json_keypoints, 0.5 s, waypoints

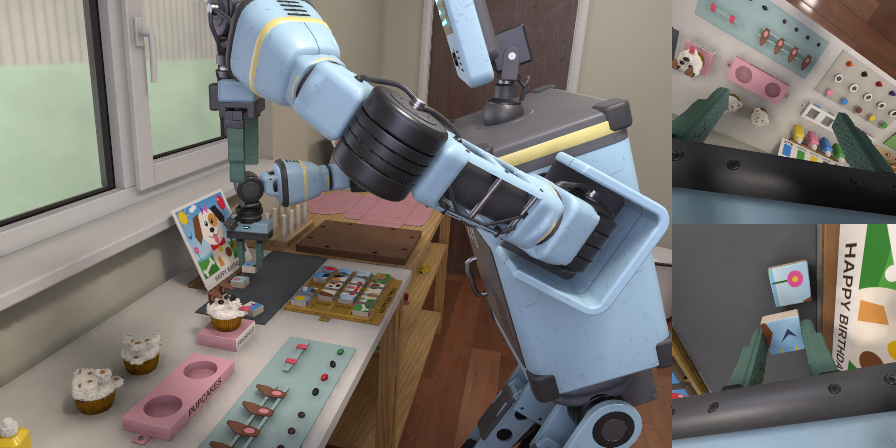R 598 -397 48, 0 -1 -100, 98 -19 0, 36. L 504 203 437, 0 0 -100, 0 100 0, 110. Base. Camera 365 1017 605, 1 -95 -30, -100 -1 2
{"right": {"points": [598.0, -395.3, 168.2, 570.3, -391.5, 48.2, 625.6, -402.0, 48.3]}, "left": {"points": [503.8, 202.8, 556.7, 504.0, 267.6, 436.6, 504.1, 137.6, 436.8]}, "base": [0.0, 0.0, 0.000]}

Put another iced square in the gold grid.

{"right": {"points": [500.7, -315.7, 172.7, 477.5, -330.9, 52.8, 524.0, -302.0, 52.6]}, "left": {"points": [503.6, 202.7, 556.7, 503.9, 267.6, 436.7, 503.9, 137.6, 436.8]}}
